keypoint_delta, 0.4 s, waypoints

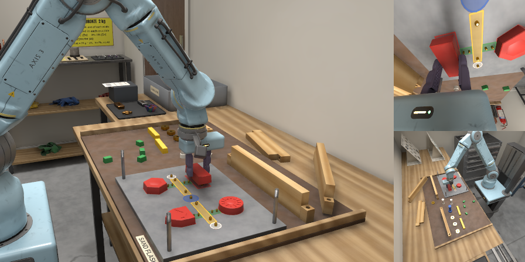R -9 391 860, 0 100 0, -91 0 -41, 33. Base. Camera 445, 0 32 95, 100 -1 0

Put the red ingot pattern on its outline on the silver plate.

R499501502492500495507500502
